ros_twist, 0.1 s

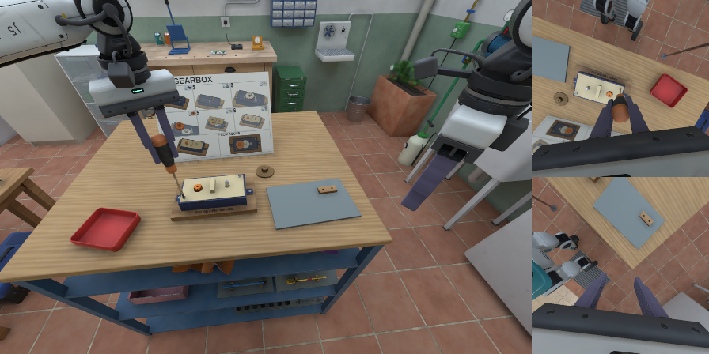R 409 -271 1089, 0 0 -100, 72 -70 0, 64. L 513 247 1081, 0 0 -100, -58 82 0, 29. Camera 151 3 1370, 71 2 -70, 3 -100 0

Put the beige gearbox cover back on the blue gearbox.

right_twist: {linear: {x: 0.000, y: 0.000, z: 0.000}, angular: {x: 0.00, y: 0.00, z: 0.00}}
right_gripper: {position: 0.064}
left_twist: {linear: {x: -0.001, y: 0.004, z: -0.001}, angular: {x: 0.01, y: 0.01, z: -2.21}}
left_gripper: {position: 0.000}
